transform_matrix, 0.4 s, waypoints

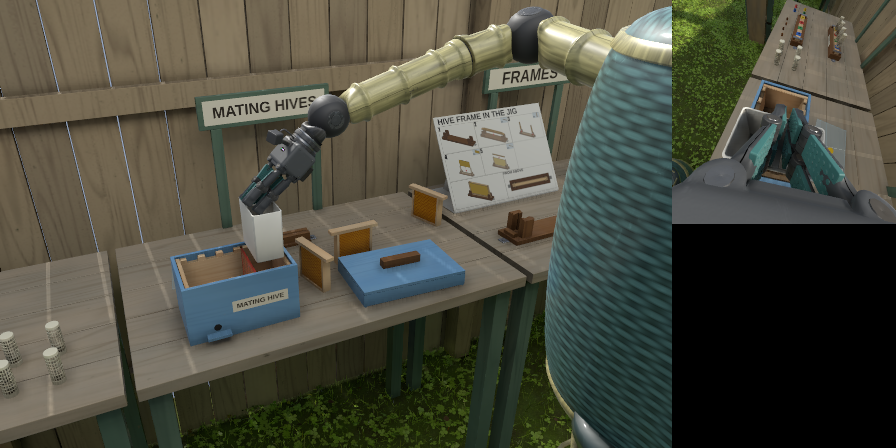R 781 141 1114, 23 70 -67, 95 -31 -1, 7. Base. Camera -78 685 1553, 67 -60 -44, -67 -74 -2
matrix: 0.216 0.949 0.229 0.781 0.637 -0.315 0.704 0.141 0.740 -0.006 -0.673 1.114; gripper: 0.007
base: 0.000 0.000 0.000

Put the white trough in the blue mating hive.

matrix: 0.216 0.949 0.229 0.782 0.636 -0.315 0.705 0.142 0.741 -0.007 -0.672 1.041; gripper: 0.000
